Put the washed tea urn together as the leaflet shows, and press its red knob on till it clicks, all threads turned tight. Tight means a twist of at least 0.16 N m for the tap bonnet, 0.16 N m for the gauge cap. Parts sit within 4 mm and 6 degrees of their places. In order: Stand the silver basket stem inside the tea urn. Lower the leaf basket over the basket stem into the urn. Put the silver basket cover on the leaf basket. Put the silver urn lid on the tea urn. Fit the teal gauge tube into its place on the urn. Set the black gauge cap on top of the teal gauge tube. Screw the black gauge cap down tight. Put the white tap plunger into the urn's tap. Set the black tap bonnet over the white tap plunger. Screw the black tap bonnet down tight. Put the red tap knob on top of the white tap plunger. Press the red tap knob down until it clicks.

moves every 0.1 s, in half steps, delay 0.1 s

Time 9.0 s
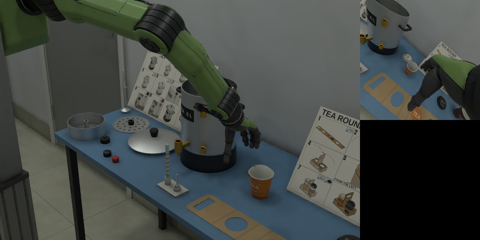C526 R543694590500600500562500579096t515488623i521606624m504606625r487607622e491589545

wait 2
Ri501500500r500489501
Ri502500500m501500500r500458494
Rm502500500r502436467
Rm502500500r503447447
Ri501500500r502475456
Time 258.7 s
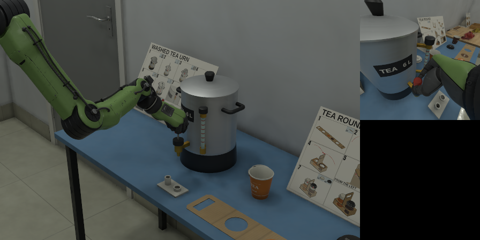C526 R500714662513588545593504464011t515528624i515563625m507545563r490543555e435665584

R500510500500496500500
R500510500500496500500
R500506500
hold
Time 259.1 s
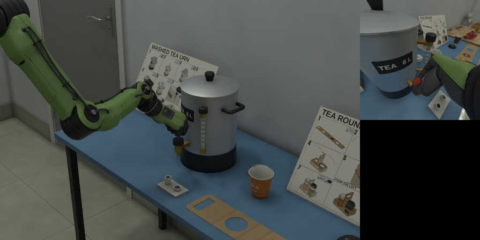C526 R500716662512588545594504466011t516528624i515563625m507545563r490543555e434665584

hold
Rt501513496i502488496
Rt500504499i500496499
Rt500499500i500501500
Rt500498500i500502500
Rt500497500i500503500
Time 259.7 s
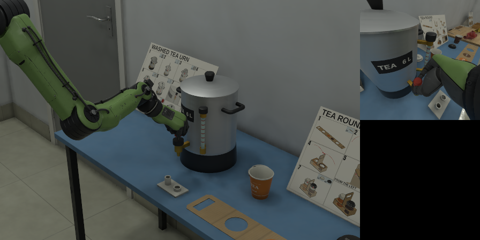C526 R500716662512588545594504466014t515526624i515565625m507545563r490543555e434665584

Rt500496500i500504500
Rt500496500i500506500m500499505r500498505
Rt500498500i500504500m500498507r500499505
Rm499498507r500499505
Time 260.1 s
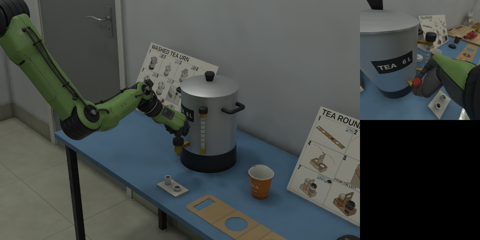C526 R500716662512588545594504466020t515522624i515570625m507544567r490541559e434665584

Rm499500506r500499506
R498498501m499500505
R498488501500504500500m500500502r500499504
R498478501500506500500m500500502r500500502
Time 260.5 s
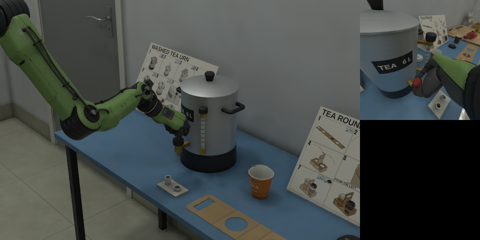C526 R500715662513588545594504465020t515522624i515571625m506543573r490540565e434665584

R499474503500506500500
R499476503500506500500
hold
R500496500
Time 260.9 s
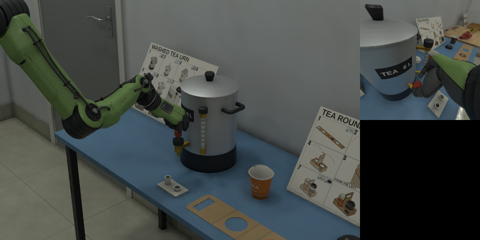C526 R500710662515588545592504462020t515522624i515571625m506543574r490540566e435664584

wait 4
R498500501
hold
hold
hold
Rt500505500i500495500
hold
Ri500495500
Rt500504500i500495500
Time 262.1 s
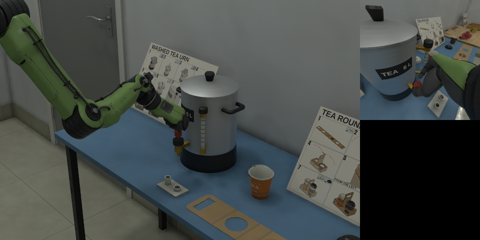C526 R500710662515588545592504462014t515526624i515567626m506543574r490540566e435664584

Rt500504500i500495500
Ri500495500
Rt500504500i500494500
Rt500504500i501494500
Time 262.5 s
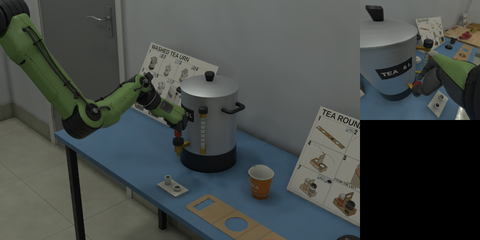C526 R500710662515588545592504462006t515531624i516561626m506543574r490540566e435664584

Ri501494500
Rt500504500i501494500
Rt499504500i500494500
Rt499504500
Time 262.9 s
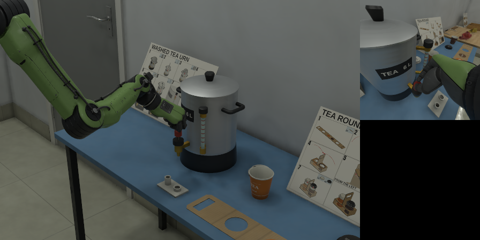C526 R500710662515588545592504462000t515535624i517555626m506543574r490540566e435664584

Rt499504500
Rt500504500
R500504500t500505500
R498508501500498500500t500506500
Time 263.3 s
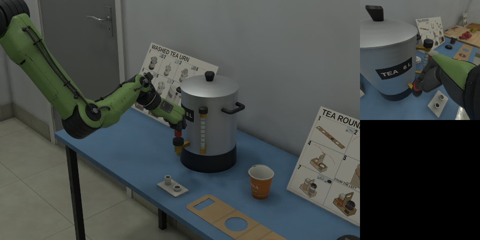C526 R500710662515588545592504462000t515538625i517550625m506543574r490540566e435664584

R498510501t501505498i501496498m500500499r500500499
R499514496500498500500t501504498i501496499m500500498r500500498
R501520496500496500500t501505498i501495499
R501524496t501509497i501491496m500500497r500500497
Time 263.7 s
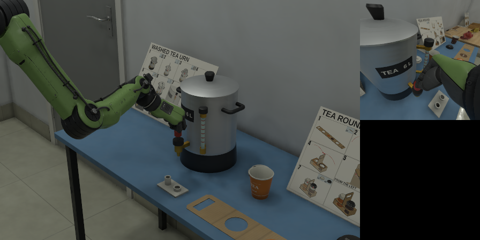C526 R500711662514588546593504464000t515538625i517550625m506543572r490540564e435664583

R501524496m500500497
R501524496497500503500r500501498
Rm500500498r500501498
hold
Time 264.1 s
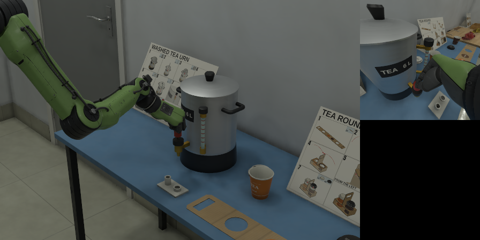C526 R500712662514588546594503465000t515538625i517548624m506544569r490541561e435664583

R501518497i501493498
R500508500497504503500
R501498502499506503500
R501490504501506502500t501509498i501496499m500500499
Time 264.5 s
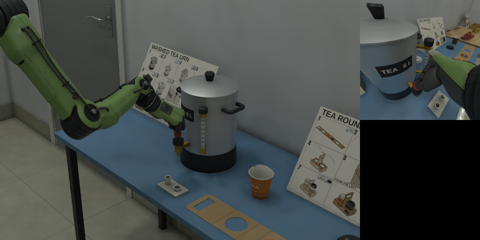C526 R499711662514588545593504463000t515538625i517548625m506544569r490541561e435664584

R501486502500504500500t501507498i500498499m500500501r500500501
R498490501500502500500r500499502
Rt501505499i500499500m500500503
Rt501507498i500498499r500499502
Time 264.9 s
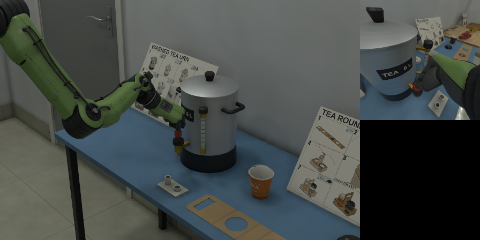C526 R499710663515588545592504461000t515538625i517548625m506543570r490541562e435664584

Rt501508498
Rt501506499i500499500m500500501r500500501
Rm500500501r500500501
Rt501504499i500502501m500500501
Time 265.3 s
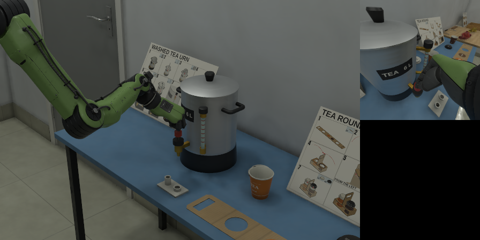C526 R500710663515588545592504461000t515538625i517550625m506543572r490540564e435664584

Rm500500502r500500502
Rt501505498i501498499m500500501r500500501
Rt501506498i501495498m500500499r500500499
R499492496500504500500t500504499i500497499
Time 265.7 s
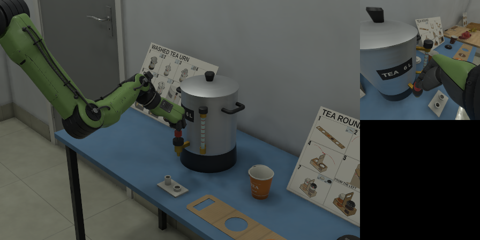C526 R500710663515588545592504461000t515540625i517551625m506543573r490540565e435664584

R495474491500510500500t500492500i499509501m500500499r500500499
R484458484497512499500t500479500i498523501m500500502r500500502
R470448474495510498500t500475500i498526500m500500503
R458442464490502495500t500481500i498521499m500500502r500500502
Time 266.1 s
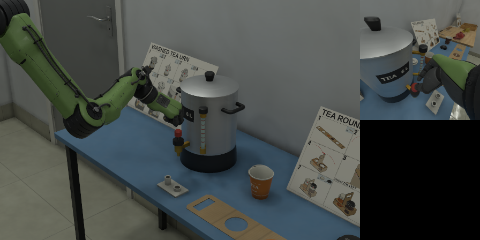C526 R496701659519589542589503454018t515524625i516569626m506543573r490540565e437662581

R448440454485494493500i499510499m500500501
R449444456482490491500
R460458469487492494500
R475476483490494497500
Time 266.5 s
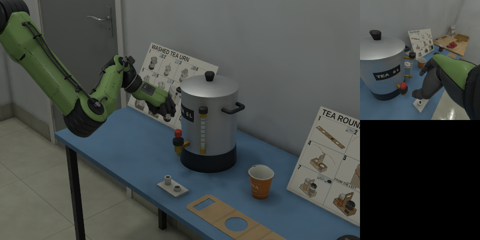C526 R486690650522591534591493459032t515515625i515579625m506543574r490540566e440655571

R489490493
hold
hold
hold
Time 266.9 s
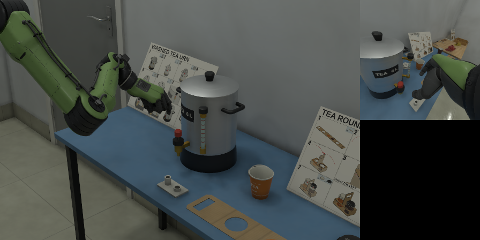C526 R485689649523592532591491460032t515514625i515579625m506543574r490540566e441654570

hold
hold
hold
hold
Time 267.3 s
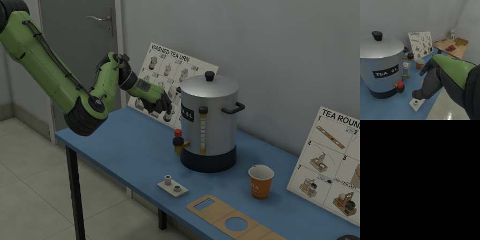C526 R485689649522592532591491460032t515514625i515579625m506543574r490540566e441654570

hold
hold
hold
hold
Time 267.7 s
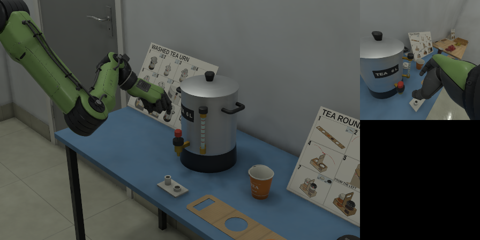C526 R485689649522592532591492460032t515514625i515579625m506543574r490540566e441654570

done
